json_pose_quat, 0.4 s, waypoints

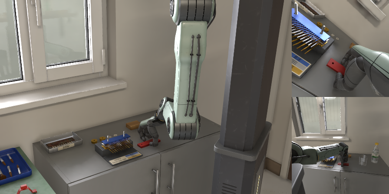R 389 -341 801, -2 1 -100, 90 -43 -2, 21, tips 22 28 129, 22 84 131, 8 53 89, -13 48 79. Base. Camera -319 1050 1653, 43 -83 -36, -88 -47 2
{"arm": {"position": [0.389, -0.341, 0.801], "rotation": [0.009, -0.846, -0.532, 0.004], "gripper": 0.021, "thumb": [0.022, 0.028, 0.129], "index": [0.022, 0.084, 0.131], "middle": [0.008, 0.053, 0.089], "ring": [-0.013, 0.048, 0.079]}, "base": [0.000, 0.000, 0.000]}

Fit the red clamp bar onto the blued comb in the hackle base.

{"arm": {"position": [0.389, -0.341, 0.797], "rotation": [0.008, -0.847, -0.532, 0.004], "gripper": 0.017, "thumb": [0.022, 0.032, 0.128], "index": [0.023, 0.081, 0.130], "middle": [0.008, 0.052, 0.089], "ring": [-0.014, 0.049, 0.079]}}
